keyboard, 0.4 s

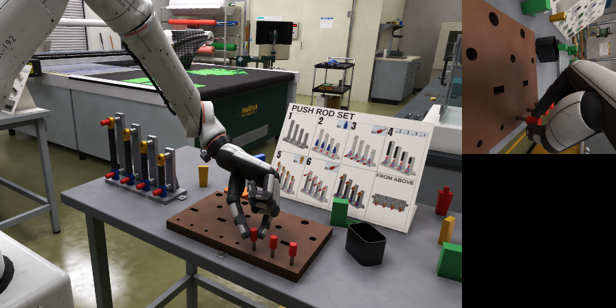R 64 414 678, 2 76 -64, 100 0 3, 2, tips 21 46 176, 23 78 178, 9 61 99, -14 57 88, -30 57 79. Base. Camera 462, 1 33 94, 100 -2 0

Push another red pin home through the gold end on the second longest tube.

> r33 x2 middle 0 0 -5 ring 0 1 -5 little -1 1 -4
